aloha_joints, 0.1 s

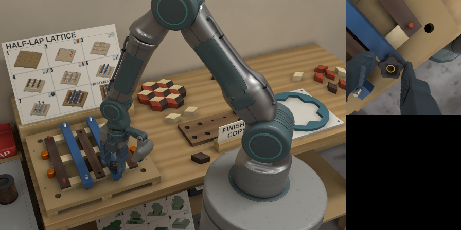R joints -48 33 125 0 21 -75, 321 323 99, 1 1 -100, -84 -55 -1, 47. Torso joints 298. Base. Camera -655 604 1077, 72 -34 -60, -41 -91 2
[-0.839, 0.577, 2.187, -0.004, 0.366, -1.305, 0.52, 0.298, 0.000, 0.000, 0.000]

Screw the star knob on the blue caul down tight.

[-0.819, 0.577, 2.189, -0.016, 0.366, -1.793, 0.52, 0.298, 0.000, 0.000, 0.000]
